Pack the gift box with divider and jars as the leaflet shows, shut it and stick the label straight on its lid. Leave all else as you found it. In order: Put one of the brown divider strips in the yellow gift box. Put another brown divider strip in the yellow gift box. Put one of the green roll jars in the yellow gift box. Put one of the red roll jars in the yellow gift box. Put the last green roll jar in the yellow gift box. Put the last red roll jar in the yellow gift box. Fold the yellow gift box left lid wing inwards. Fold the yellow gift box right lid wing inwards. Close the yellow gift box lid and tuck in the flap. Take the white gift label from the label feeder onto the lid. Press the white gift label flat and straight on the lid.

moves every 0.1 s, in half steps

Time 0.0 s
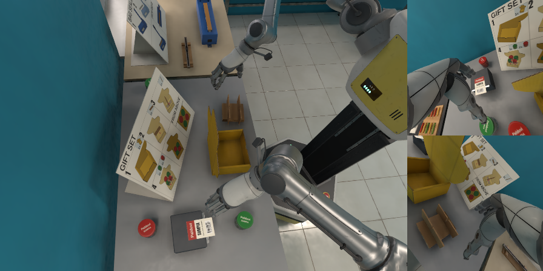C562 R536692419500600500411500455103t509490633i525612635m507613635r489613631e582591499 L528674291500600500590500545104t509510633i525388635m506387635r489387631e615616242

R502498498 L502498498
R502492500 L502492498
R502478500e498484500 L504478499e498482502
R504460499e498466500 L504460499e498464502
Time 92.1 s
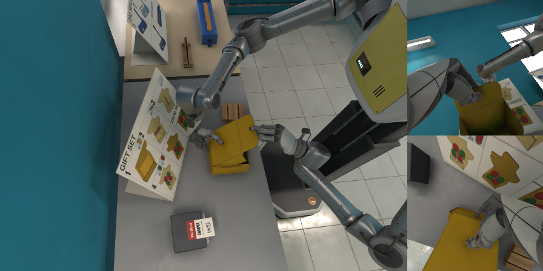C562 R520704347578553466444583499041t512511634i516590636m507547580r489543571e552646435 L553674350412535532539592505000t516462634i518443636m507453580r489457571e647676258

Rt500499499 Lt500499500i500502499m499500500r500500501
Lt500494498i501507498r500500499
Lt501483494i503519493m500500497r500499497
Lt503472488i506529486r500500497
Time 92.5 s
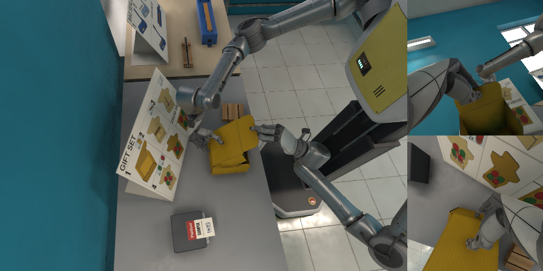C562 R520704347578553466444583499042t512511633i516591636m507547580r489543571e552646435 L553674350412535532539592505000t517461634i521446635m507453578r489456569e647676258

Rt500500501 Lt503470487i504529484m501500497r500500497
Lt504470486i504529484m500500497r500500497
R504500503 Lt503470487i505528485m500500497r500500497
Rt500502500i501498500 L502500500499500504500t503470487m500500497r500500497
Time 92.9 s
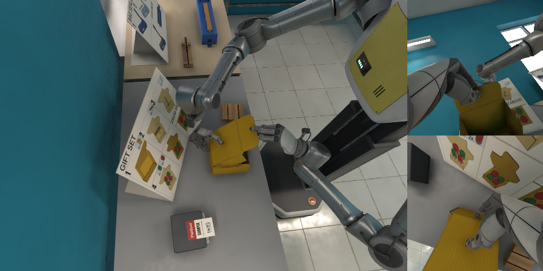C562 R520704347578552466444583499042t512511634i516590636m507547580r489543571e552646435 L553674350412535532539592505000t517460634i518447635m507453574r489456565e647676258

Rt500507500i501493500m500500498r500501498 L504508501499500514500t504470487m500500497r500499497
Rt501512499i501488499m500500496r500500497 L504514501498500522500t504470487m500500497r500499497
Rt500507500i500494500r500500497 L502520502497500526500t504471487m500500497r500499497
R504500501t500504500m500500497r500500497 L500522502497500526500t504471487m500500497r500499498
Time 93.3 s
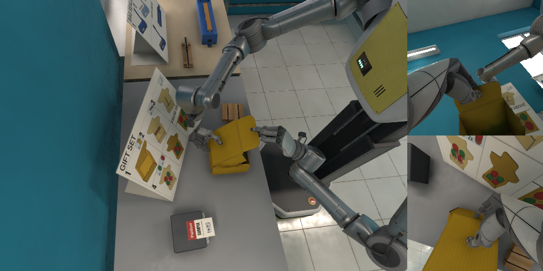C562 R519704347578553465444583499035t513516634i517588636m507547576r489543568e552646435 L554676350408522531525597504000t517459634i518446635m507453570r489455561e645676258

Rt500501500m500500497r500500497 L498524502497500526500t503472487m500499498
Rt499499500i500497500m500500497r500500497 L496526501496500522500t503472487m500499498r500499499
Rt499497500i500499500m500500497r500501498 L494528501t503472487m500499499
Rt499496500m500500499 L494530501497500504500t503473488
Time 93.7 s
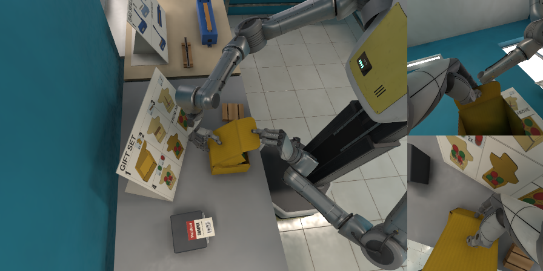C562 R519704347578553465444583499034t513517634i517589636m507547572r489544564e552646435 L556680350406512531513599502000t517458633i518445635m507452568r489454560e642677260

Rt499495500i499500500m500500501r500501501e498498502 L494530501498500502500t503474488i506530484
R510504500500500502500t499494500m500500503r500500502 L494532501498500502500t503474488
Ri500500499m500500503r500500503 L494532501500500502500t503473488
R510504502501500504500m500500503r500499503 L496530501500500502500t503472487
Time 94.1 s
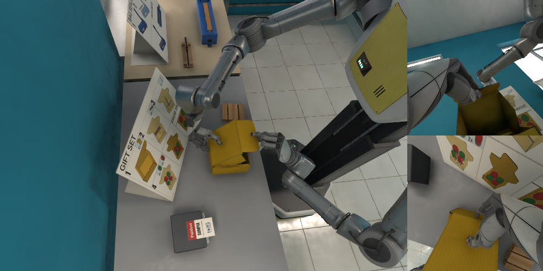C562 R519704347577553465443582499035t513516633i517589635m507547575r489544567e551645435 L556686350406510532511599502000t517460634i519448635m507452568r489454560e641678261

Ri500501500 L496530501t503470487i505527485
R510502502499500504500t499496500i499500500m500500502r500500502 L498528502498498502500t504470487i505526486
R510502502499500504500 L498528502498498502500t504469486
R506502501499500504500t500499500i500496500m500500502r500500501 L498528502t502481493i503516493
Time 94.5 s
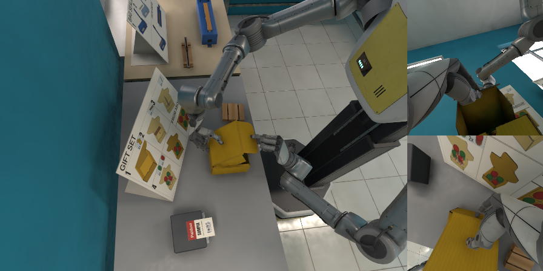C562 R520704347576555465441581499040t512513633i517591635m507547578r489544569e551646436 L557691350405507532508600502000t517461634i519447635m507452568r489454560e641679263

R504502501t500498500i500499500m500500503r500499502 L496528501498500500500t500497499i500503499
R504502501500500502500 L492526500t500500499i501500500
R506500501499500504500 L486520497t500499500
R506498501499500506500i499500501 L486514497i500500499
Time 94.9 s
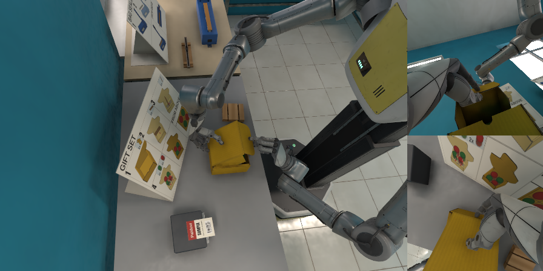C562 R520705347575557465439579499041t512512633i517591635m507547580r489543571e552646438 L556695350405507532508600501003t515468635i519445635m507452568r489454560e640680265

L490514498500498492500t501497499
Rt500499501 L494516499501498484500t500498498i499497499
R504502501500500502500 L496516499503500476500t500500498i498491499m500499503r500502504
L496516497504500470500t500503498i498487498m500500505r500501506
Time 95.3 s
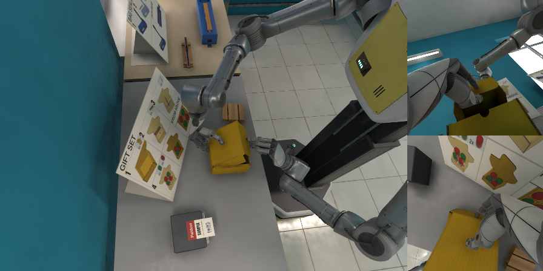C562 R520704347574558465438578498042t512511634i516591636m507547580r489543571e552646438 L555698350407517532519598502010t515470634i517436635m507451570r489455563e641680265

R506502501500500502500 L498514498502500468500i498487498m500502509r500501507
R506500501 L502510498503500474500i498489499m500501505r500501506
L502504500501500486500t500500501i498493500r500501505
Lt500498501i498496501m500500502
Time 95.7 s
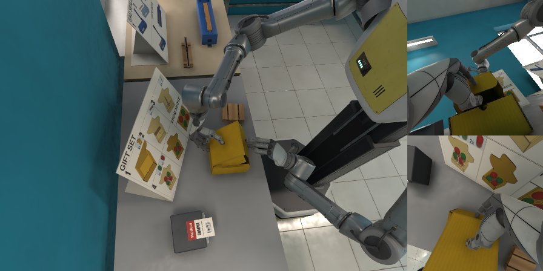C562 R520705347573558465437578498042t512511634i516591636m507547580r489543571e552646439 L555701350410531532533594504017t515472634i516425633m507452576r489456570e645679263

Ri500500499 Lm500500502
Li499499502m500500502
Li499500502m500500502
Rt500500499 Li499501502
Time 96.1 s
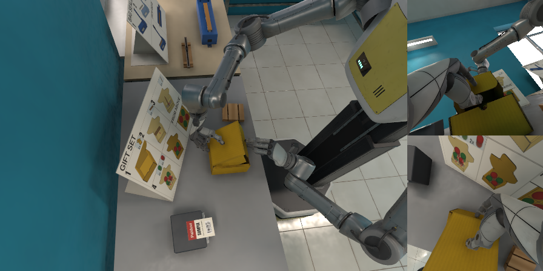C562 R520705347573558465437578498042t512511634i516591635m507547580r489543571e552646439 L555701350410531532533594504014t515470634i516426635m507453579r489456571e645679263

R504500501500500502500 Li499501501m499500502
Li499502501
Ri501499500 L500500502500498498500i500502500m500500501
R506500501498500508500t500501500 L502502500503498486500i500502500
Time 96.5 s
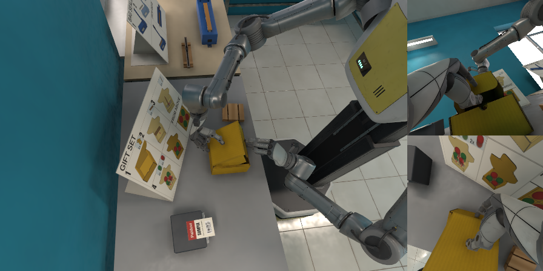C562 R520705347573559465437577498042t512510633i516591635m507547580r489543571e552647439 L555701350411532532535594504014t515470634i516427636m507453580r489456571e645679263

R510500502499500516500 L504508501504500472500
R509500504498500520500i500499501 L506510501503500466500i500502499
R510502502498500518500 L506512501503500466500
R508502502496500518500t500501501 L505514503503500474500
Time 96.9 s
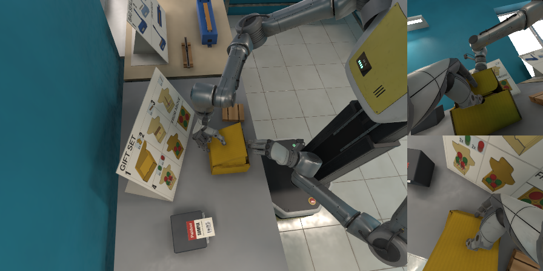C562 R521705347565567465427569497041t512511633i517591636m507547580r489543571e554648443 L556704350420550533555583506012t515470634i516430635m507453580r489456571e650679262

R507504504497500516500 L505514503503500484500
R507504504497500514500t500502500 L504512503502500492500
R508502502498500512500i499500500 L504508503
R506502501498500510500 L508506502i499497501
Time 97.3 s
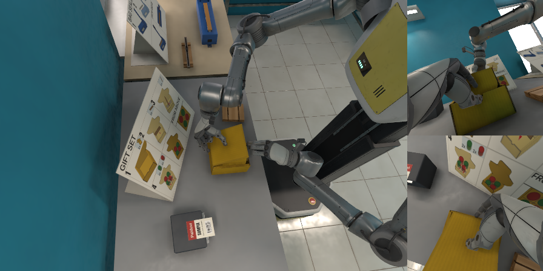C562 R522706347559572464422562496041t512511634i516590636m507547580r489543571e555650447 L557707350423554534559580507011t515470634i517432634m507453580r489456571e652679262

R504502501499500506500t500503500 L514502503
R505506503500500512500 L518498504i499496501
R510508502498500520500 L520496504
R509508504498500518500t501504500 L516498503i500499500
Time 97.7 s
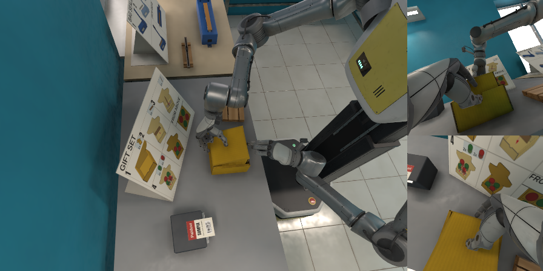C562 R523707348552577463416554495041t512511634i516590636m507547580r489543571e557652449 L560707350423554534559580507013t515470634i516428636m507453580r489456571e654679262

R505502503498500510500t501505500 L510498502i500501500
hold
hold
R502510500499500506500 L524494505
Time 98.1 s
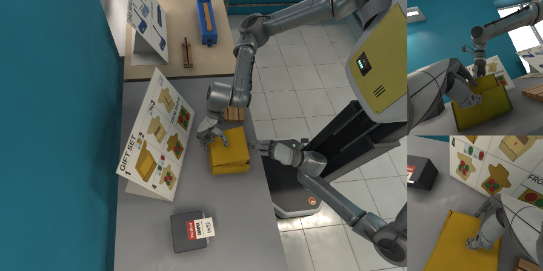C562 R523707348550578463415552495041t512511634i516590636m507547580r489543571e558653450 L561707350423554534559580507013t515470634i516429636m507453580r489456571e655679262

R504516501498500512500 L544488505t500499500i500502500
R506518501498500512500t501505500 L544488495498498500500t500498500
R504516501498500510500 L526492475498496500500t500492498i501508498m500500499r500500499
R502518502 L506498442496492499500t500499500i500502500m499500500r500500501
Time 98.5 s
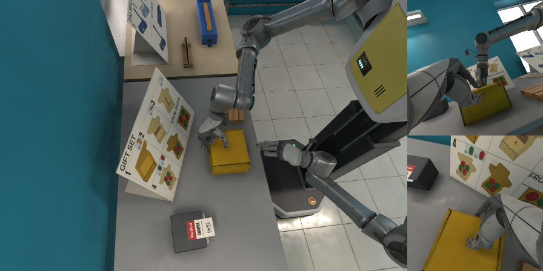C562 R523710348545581462412546494040t512512634i516590636m507547580r489543571e560655451 L568705347422555532559580507005t516465633i517435635m507453580r489456571e661677260

R500518502e502502498 L491502414494490499500
R502518502r500501501 L480502398492488498500t500494499i501507498m500500499r500500499
R502516500500502500500 L471502392490484500500t500501500i500501500m500500501r500501500
R504516501r500501502 L464500395490482500500t500499500i500501500m500500501r500501500
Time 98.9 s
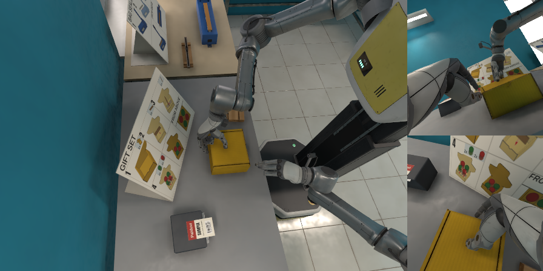C562 R522711348544582463411545495042t512510634i516590636m507547580r489543570e560655450 L563706326421557521559580508004t516464633i517437635m507453580r489457571e663669250

R504510501r500501503 L453500397488482498500t499502501i499495501m500500501r500500501
R502490502 L442502403488482498500
R498468502 L433504407488480500500e473488484
R493450503496500501500t500501500 L428506414488480500500
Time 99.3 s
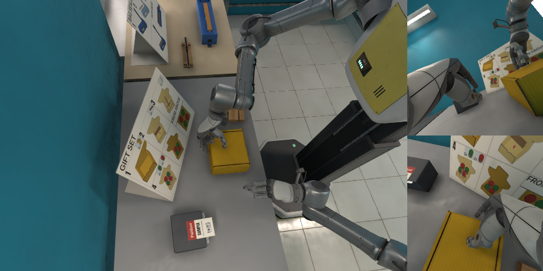C562 R522708347544581462411546495037t513516634i516590636m507547580r489544572e559654451 L551707305419559507559580509006t516465634i517434635m507453581r489457572e660664245

R492442509495500505500r500500499 L427506418488480498500
R494450527491500515500t500501500i500497499 L427508418488482498500
R498462549485500524500 L427508418490482500500
R506474562480500529500t500502500i500496500 L428508420490484500500
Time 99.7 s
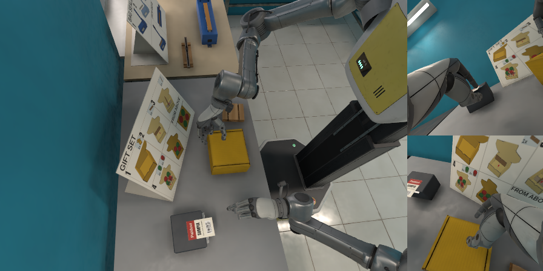C562 R520699353534583456406534492035t513516634i516587635m507547580r489544571e561653459 L535709287420559493559580511006t516465634i517434635m507453581r489457572e653664244

R511482566479500533500t500502500i500495500 L433504427492486498500e455496499
R520490563479498534500i500495500 L450504445494490499500
R526496562477498534500t500502500i500495500 L467500463496494499500
R529502561480500531500t500502500i500495500e587534575 L487500483496496499500
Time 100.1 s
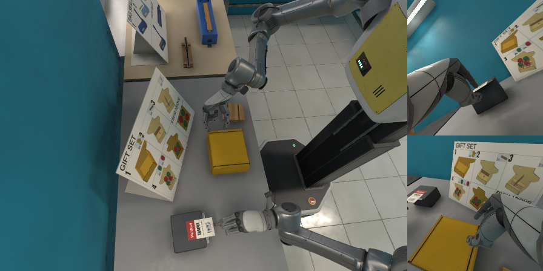C562 R523696364517582446402513488030t513518634i516582635m507547580r489544571e575659476 L526710277421560486559580511006t516465634i517433635m507453581r489457572e646663244

R525506556483500525500t500502500i500495500e582528561
R517506536489500514500t500503500i500495500e552516535 L502498500
Rt500503500i500495500
R502502500498500502500t500504500i500495500
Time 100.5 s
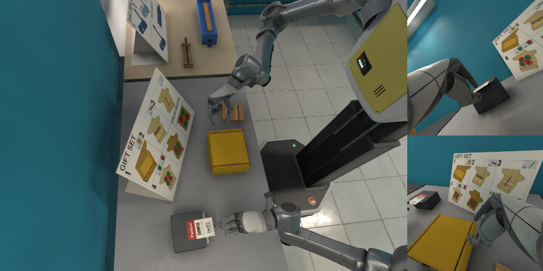C562 R526697371508579440401500488023t514521634i516575635m507547580r489544571e586663485 L526710276421560485559580511006t516465634i517433635m507453581r489457572e646663244

Rt500504500i500495500
Rt500504500i500495500 L502498502
Rt500504500i500495500
Rt501504500i501495500
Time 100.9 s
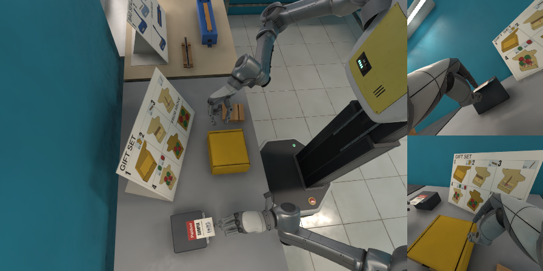C562 R526697371507579439401500488016t515526634i516569635m507547580r489544571e587663485 L526710276421560485559580511006t516465634i517433635m507453581r489457572e646663244

Rt501504500i501495500
Rt501504500i501495500 L504498503
Rt500504500i500495500
Rt500504500i500495500
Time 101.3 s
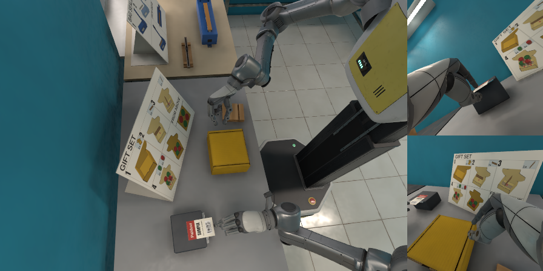C562 R526697371507579439401500488009t515530634i517563636m507547580r489544571e587663485 L526710276421560485559580511006t516465634i517433635m507453581r489457572e646663244

Rt500504500i500495500
Rt501504500i501495500
Rt501504500i501495500
Rt501504501
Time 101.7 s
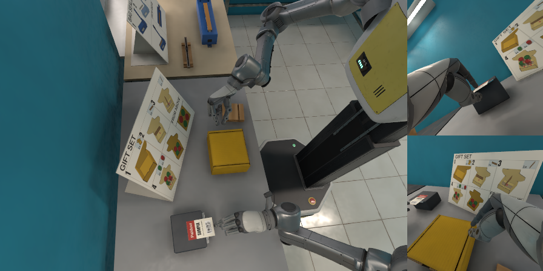C562 R526697371507579439401500488000t516536634i518557636m507547580r489544571e587663485 L526710276421560485559580511006t516465634i517433635m507453581r489457572e646663244

Rt500504500
Rt501505500 L492498500
Rt501506500i500499500 L478498498500500498500
L469498494
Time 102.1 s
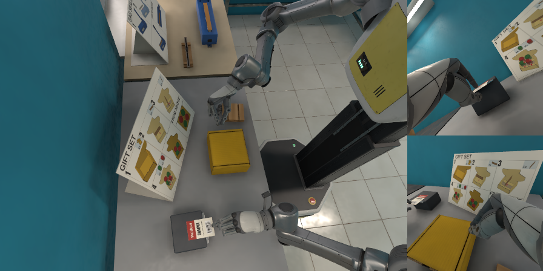C562 R526697371507579439401500488000t517541635i518555636m507547580r489544571e587663485 L523710275422560485559580511006t516465634i517433635m507453581r489457572e645663244

Rt501505500 L467498493
Rt500505498i500495498 L476498495
Rt501505498m500500497r500500497
Rt500504499i500498500
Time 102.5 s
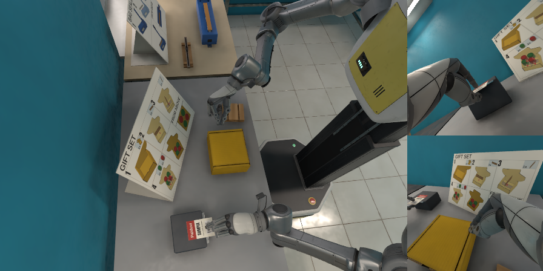C562 R525697371508579439401500488000t517541635i518553635m507547580r489544571e587663485 L518710274422560485559580511006t516465634i517433635m507453581r489457572e641664245

Rr500500498
Rt501506499i500499500 L502498502t500496500i500502500
Rt501507498i501495498m500500499r500500499 Lt501495500i501504500
Rt501505498i501495498m500500498r500501498 Lt501495500
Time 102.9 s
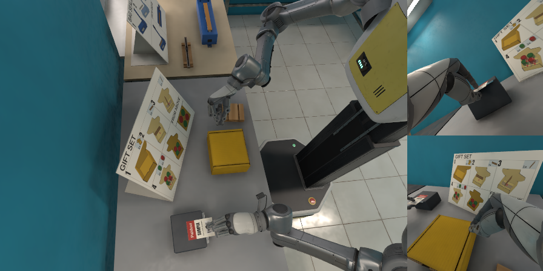C562 R526697371507579439401500488000t517543635i518556636m507547577r489544568e587663485 L519710275422560485559580511001t517461634i517436635m507453581r489457572e641664245

Rm500500497r500501498 Lt501496500i501504500
Rr500500498 Lt501496500i500504500
Rr500500499 Lt501496500
Rm500500499r500500499 Lt501496500i500499500
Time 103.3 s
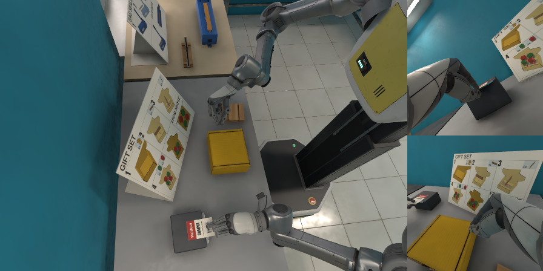C562 R526697371507579439401500488000t517543634i518556635m507547574r489544566e587663485 L519710275422560485559580511000t517458635i517439636m507453581r489457572e641664245

Ri501496499 Lt500499500i500501500
Rt501504499 Lt501492497i502510497m500500498r500500498
Lt502485494i503518494m500500496r500500497
Lt502480491i504521491r500500497
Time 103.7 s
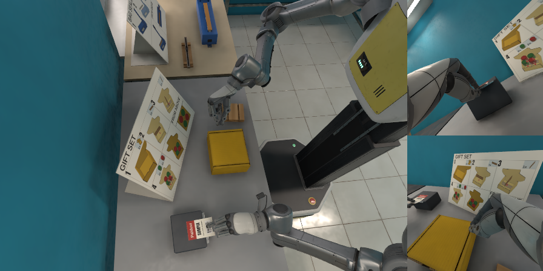C562 R526697371507579439401500488000t517543634i518556636m507547574r489545565e587663485 L519709274422560485559580511000t518454633i519440636m507453578r489457569e641664245

Lt501482493i503521491m500500497r500500497
L502502502t502483493i499522490m500500497r500500497
Lt502482493i492521490m500500497r500500497
Lt503483493m500500497r500500497
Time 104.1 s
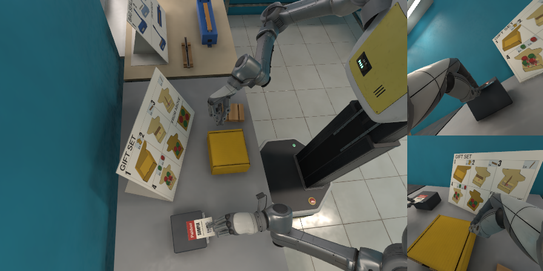C562 R526697371507579439401500488000t517543634i518556636m507547574r489545565e587663485 L518709274421560485559580512000t518454633i518441635m507453574r489457566e641664245

Li503519492m500500497r500499497
Lm500500497r500499497
Rt501503499 Lm500500497r500499497
Lm500500497r500499498
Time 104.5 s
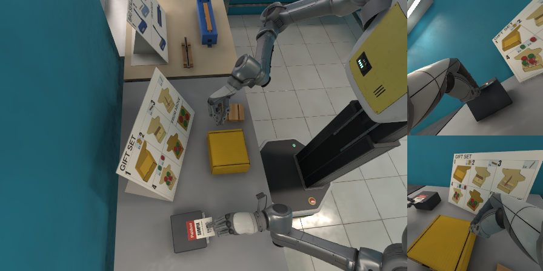C562 R526697371507579439401500488000t517543634i519556636m507547574r489545565e587663485 L518709275421560485559580511000t518454633i518441635m507453570r489455562e641664245

Ri501497499
Rt501503498 Lm500499498r500498499
Ri500497499
hold
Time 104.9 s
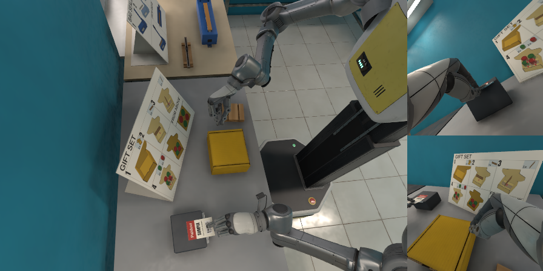C562 R526697371507579439401500488000t517543634i519556636m507547574r489545565e587663485 L518709275421560485559580511000t518454633i518441635m507452568r489453560e641664245

L502494500
L502476500
L506460501
L512450502
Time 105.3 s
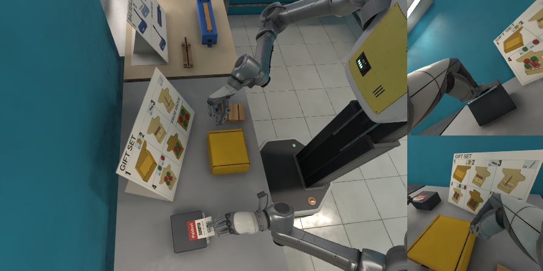C562 R525697371508579439401500488000t517543633i518556636m507547574r489545565e587663485 L519704274422561485560580511000t518453633i518442635m507452568r489453560e642663244

L515450505e510480482
L513452505
L509452504
L508446502
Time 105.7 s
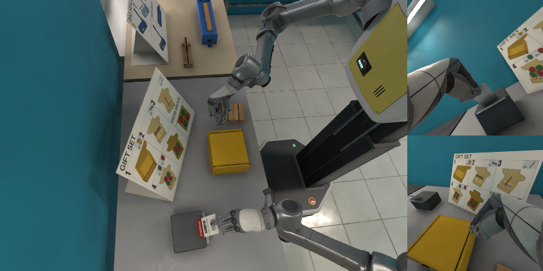C562 R526697371508579439401500488000t517543633i518556636m507547574r489545565e587663485 L521694275422561485560579511000t518453633i518442635m507452568r489453560e645659240

L509446508
L510454520
L514470544e495508507
L520486571e491528523
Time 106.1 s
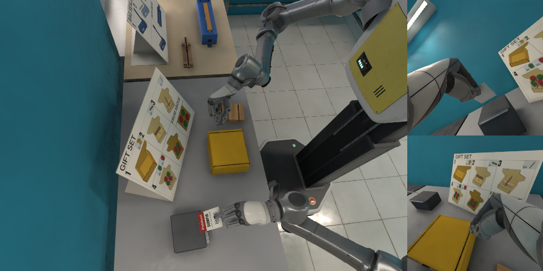C562 R526697371507579439401500488000t517543633i518556636m507547574r489545565e587663485 L523687279422561485560579511000t518453633i518442635m507452568r489453560e646657239

L526496595e490546539
L532500606e490556549
L533498611e489558557
L532496613e487558563
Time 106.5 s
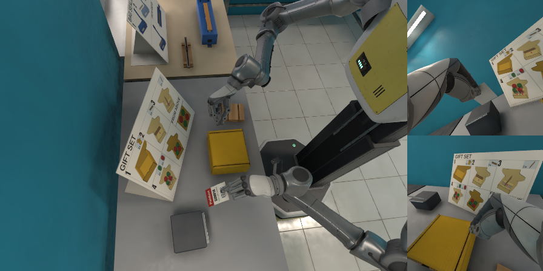C562 R526697371507579439401500488000t517543633i518556636m507547574r489545565e587663485 L529687302422561485559580511000t518453633i518442635m507452568r489453560e644668248

L530494612e487554567
L529494612500504500500e485550566
L529496612502506500500e484548568
L527500611500506500500e482546570
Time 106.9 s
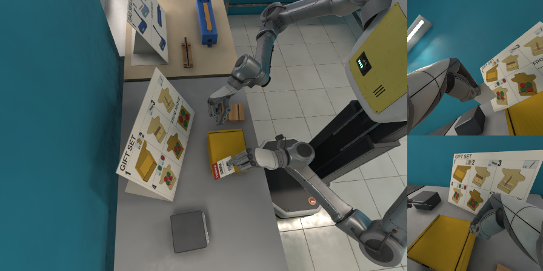C562 R526697371508579439401500488000t517543633i518556636m507547574r489545565e587663485 L535686325421560487560580510000t518453633i518442635m507452568r489453560e642678262

L523506611500506500500e481542574
L519512608500508500500e483536574
L518514593t502484493i503519491e487528565
L515514568500504500500e490520549
